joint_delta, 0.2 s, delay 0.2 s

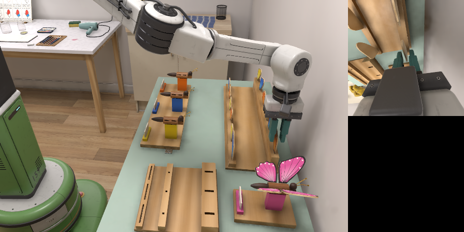R joints 51 72 -101 69 72 -76 -61, 909 -241 112, 0 -8 -100, 99 -11 0, 19. Torso joints 605. Base. Camera 630 -910 638, -2 83 -56, 100 2 -2

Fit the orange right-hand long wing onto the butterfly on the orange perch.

R500500500500500500500481 B500500500
